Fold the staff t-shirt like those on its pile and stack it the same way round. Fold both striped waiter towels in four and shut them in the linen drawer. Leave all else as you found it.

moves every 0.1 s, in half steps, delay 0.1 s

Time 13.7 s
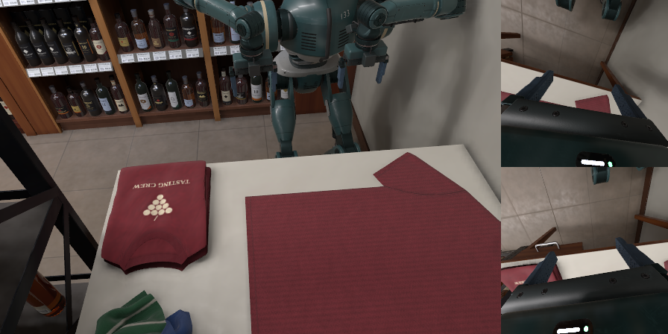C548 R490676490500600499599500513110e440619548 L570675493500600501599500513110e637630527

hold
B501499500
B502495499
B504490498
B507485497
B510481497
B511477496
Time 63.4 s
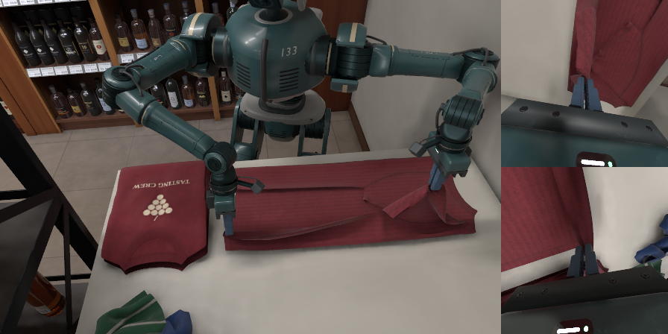C548 R471708384502595468505467406005e410630440 L598685399501600494495506600005e636645466

R500508515494500500500 L498530546
R498508514494500500500 L498530546502500501500
R498510512492500499500 L499532544
R500510513492500499500 L499532544503500499500e498514539
R500510515492500499500e495498503 L497534543504500499500e500516540
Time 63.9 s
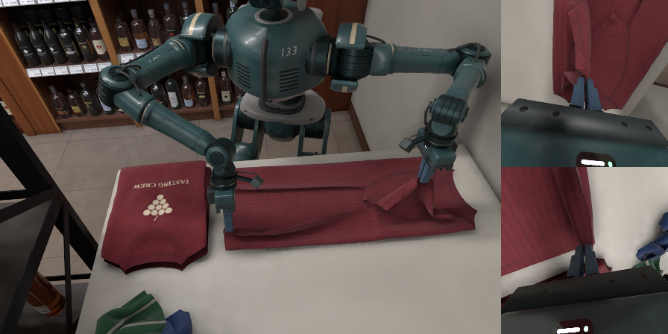C548 R471710388502592461505461408005e407630441 L598693411500600496495504600005e637649478

R500512515494500500500 L497536541
R498512514494500500500 L498538539502500501500
R498514514494502500500 L498538539502500501500
R500514515494502500500 L498538539502500501500
R500514515494500500500 L499540537502500501500
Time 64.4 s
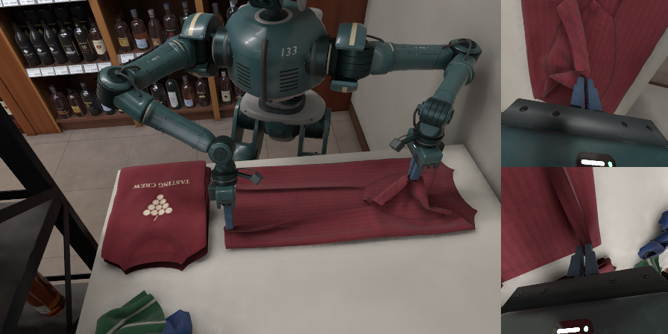C548 R470714392502589455505455411005e406632441 L597703422500600498495502600005e635650489

R500514515 L499540537502500501500e490506537
R500512513494500498500 L499538535502500501500
R501510511494500498500 L499530529502500501500
R499508508 L499522523
R499504504497500501500 L498512512
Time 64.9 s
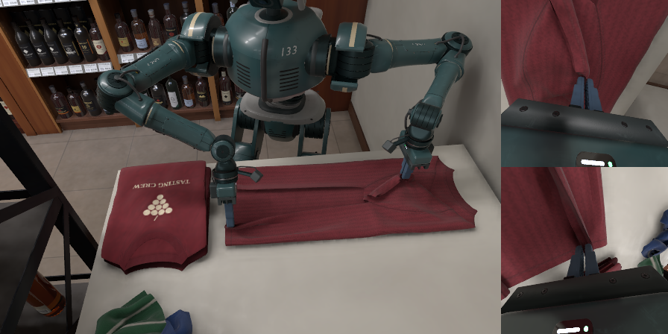C548 R470717395503587451504451413005e405634442 L597713431500600500495500600005e633650497

hold
R500500500500500500500
hold
hold
hold
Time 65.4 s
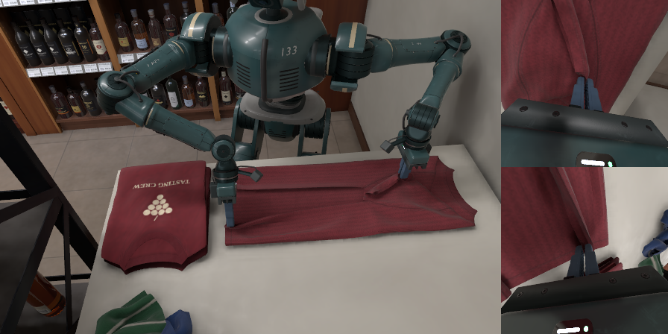C548 R470717396503587450505450413005e405635442 L596714432500600500495500600005e633650498

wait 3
R500500500500500500540 L500500500500500500540
R500500500500500500540 L500500500500500500540
R500500500500500500540 L500500500500500500540
R500500500500500500532
hold
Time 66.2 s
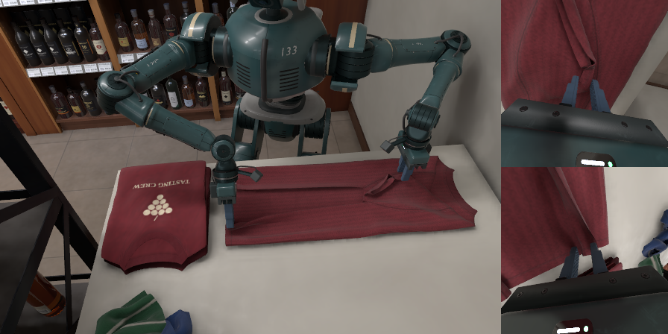C548 R470717396503587450505450413036e405635442 L596714432500600500495500600037e633650498

hold
hold
hold
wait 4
R498504512508500501500 L500494500
R498502525515500500500 L500488500
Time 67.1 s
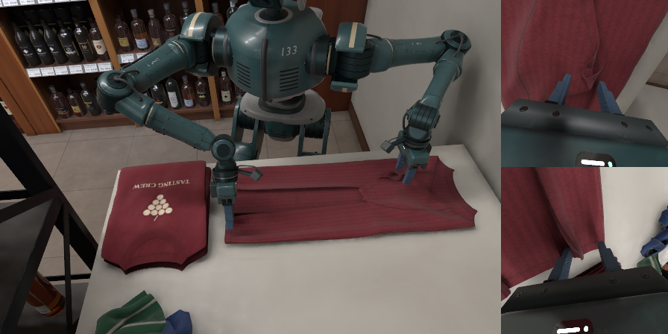C548 R470716396503587450505450413050e405634442 L597714432500600500495500600050e633650498

R498498539521500500500 L499480502
R498492547527500502500 L499472502
R496478545529502501500 L498462493501496498500e503506490
R497466541529506501500 L493454483500494500500e505508472
R498454539530510499500 L488448473500490500500e511506459
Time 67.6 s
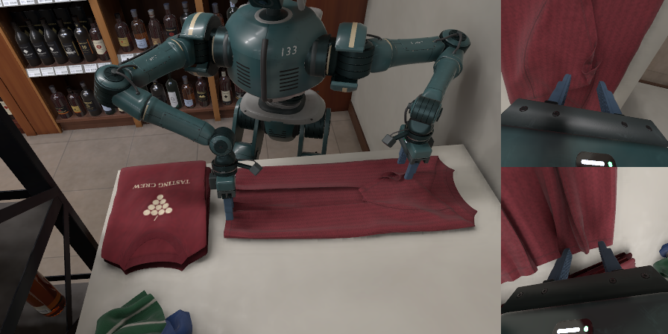C548 R470713406502596471504471405050e404628444 L596706431500600500493500600050e634651496

R500448534528512498500 L487446467500486500500
R497450524521518498500e497470510 L481454460502482501500
R493456515515524499500e499474508 L476464457502478501500
R493460508513526500500e498480508 L471470453500474500500
R494460506511526499500e499478508 L470472450498472499500
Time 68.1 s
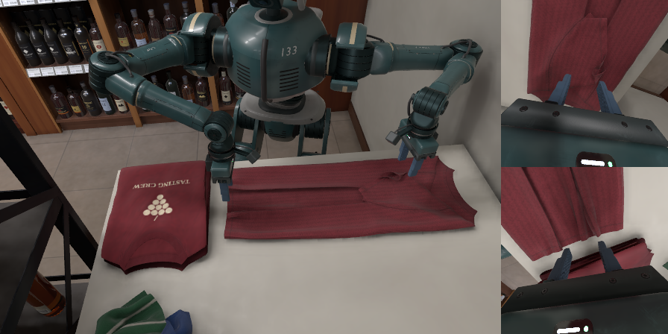C548 R469700413500600490487490401050e403621446 L591693421500600501477499597050e637648478

R494460506511528499500e499478508 L470474450500472500500
R494460506511528499500e495484509 L469474452500474500500
R494468505509522499500e496490507 L475478461500478500500
R495478503506514500500 L481484473499484502500
R497488501504508501500 L492492487
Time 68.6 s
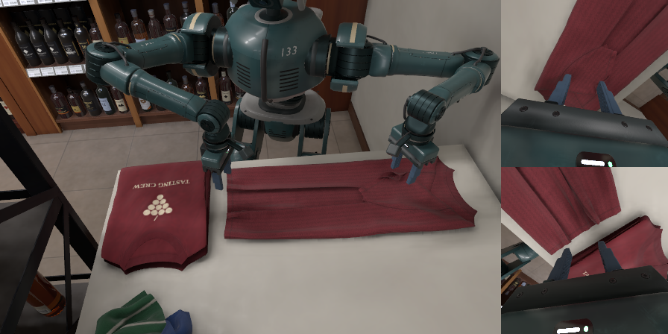C548 R467690415500600500464500407050e402617448 L583686409500600501453499589050e635643461

L497498495
hold
hold
R500500500
R500490500e499490502 L502490501e500490500
R500474500e499474502 L500474500e500476500
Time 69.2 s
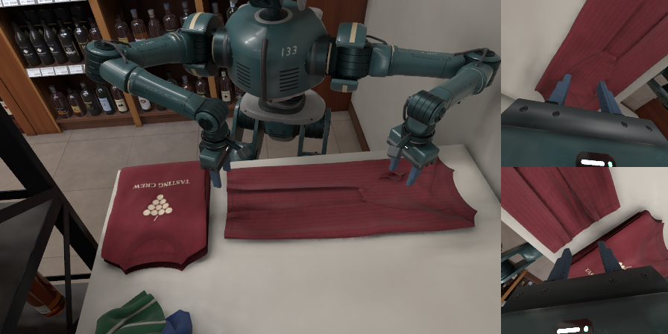C548 R467689415500600501463501407050e402616448 L582686408500600501453499588050e635642460

R500458500e497462501 L500460500e499466497
R500450500e497454501 L500450500e499458497
R500452500e497454501 L500450500e500454500
R500456500e499456502 L500456500e500454500
R500462500e499462502 L500462500e500460500
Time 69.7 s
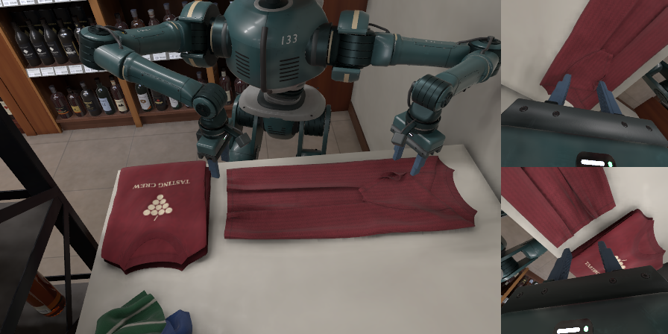C548 R467677415500600500463500407050e402604449 L583674408500600500453499588050e635631460

R500470500e498468499 L500470500e500468500
R500482500e499474497 L500482500e499472502
hold
hold
hold
